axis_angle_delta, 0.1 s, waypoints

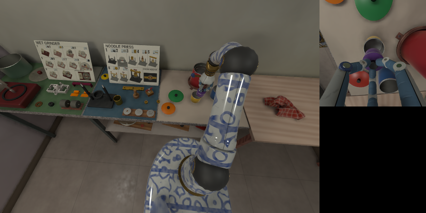R 590 -88 128, -1 0 -100, 80 -60 -1, 15, tips 0 -14 145, 14 9 145, -14 8 145. Base. Head 5 58. Camera 9 157 795, 53 5 -85, 9 -100 0

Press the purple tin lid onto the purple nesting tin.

position: -0.1 -0.1 0.1; gripper: 1.3; thumb: 0.0 2.4 -1.4; index: -2.8 -1.8 -2.1; middle: 2.9 -1.6 -2.2
head: -0.7 -0.1
